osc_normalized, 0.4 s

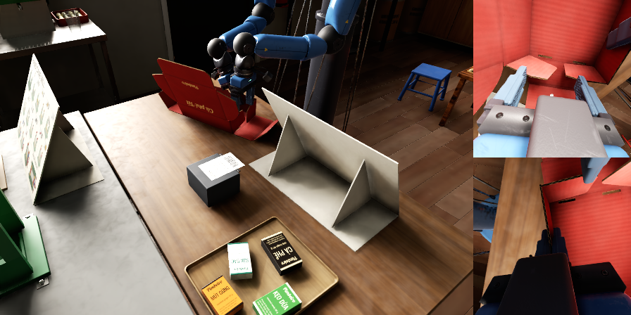R 383 -6 43, -16 47 -87, 94 34 1, 7. L 453 97 92, 2 0 -100, -94 -34 -2, 84. Base. Camera 1075 910 676, -46 -63 -63, -81 59 0

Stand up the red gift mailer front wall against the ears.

[0.000, 0.000, 0.000, 0.000, 0.000, 0.000, 1.00, -0.080, -0.030, -0.045, 0.000, 0.000, 0.000, -0.50, 0.000, 0.000, 0.000]
